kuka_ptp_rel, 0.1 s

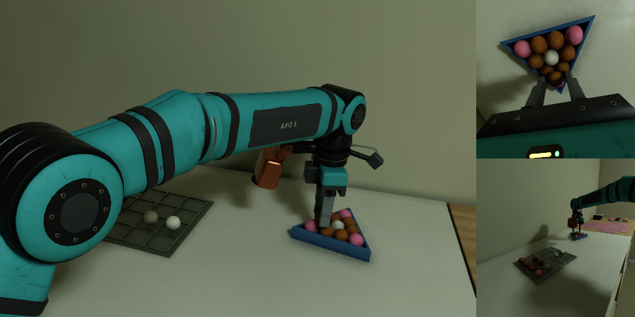R joints 9 32 66 0 82 -136, 954 -140 58, 0 1 -100, -80 -59 0, 39. Camera 166 -444 558, 76 50 -42, 56 -83 5

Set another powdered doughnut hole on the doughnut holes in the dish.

PTP_REL {A1 0.01, A2 -0.12, A3 0.04, A4 0.00, A5 0.08, A6 -0.01}
